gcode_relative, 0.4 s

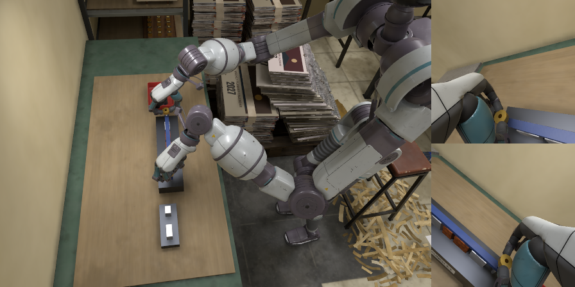R 763 -139 101, 1 0 -100, 99 15 1, 10, tips 25 36 133, 26 77 135, 9 56 79. L 767 150 90, 0 0 -100, -79 -61 0, 9, tips 23 -38 132, 26 -79 134, 9 -55 79. Camera 774 794 1126, -14 -59 -80, -99 16 6

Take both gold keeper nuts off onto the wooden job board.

T1 G91 G1 X-21.3 Y6.1 Z0.2 A0.0 B0.0 C-1.0 S0.0
T1 M100 (thumb) -0.7 -3.0 2.0
T1 M100 (index) 0.0 1.5 0.5
T2 G91 G1 X-8.3 Y-2.0 Z9.0 A-1.0 B-0.4 C-3.8 S0.0
T2 M100 (thumb) -0.2 8.7 4.5
T2 M100 (index) -1.6 -6.2 2.9
T2 M100 (middle) 0.0 -1.0 -0.9
